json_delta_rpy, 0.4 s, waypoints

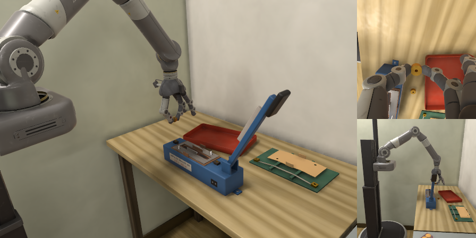R 640 85 134, 0 0 -100, 100 7 0, 18, tips 0 -22 175, 30 99 175, 0 19 177, -30 95 176. Base. Camera -112 -789 593, 61 69 -38, 72 -68 -8

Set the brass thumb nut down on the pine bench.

{"arm": {"position": {"x": 34.3, "y": 130.0, "z": -16.0}, "rotation": {"roll": 0.1, "pitch": 0.1, "yaw": -5.8}, "grip": 0.02, "thumb": {"thumb_x": 0.0, "thumb_y": 29.8, "thumb_z": -14.2}, "index": {"index_x": 0.0, "index_y": -0.1, "index_z": 0.0}, "middle": {"middle_x": 0.0, "middle_y": -43.0, "middle_z": -25.0}, "ring": {"ring_x": 0.0, "ring_y": -0.4, "ring_z": 0.2}}}
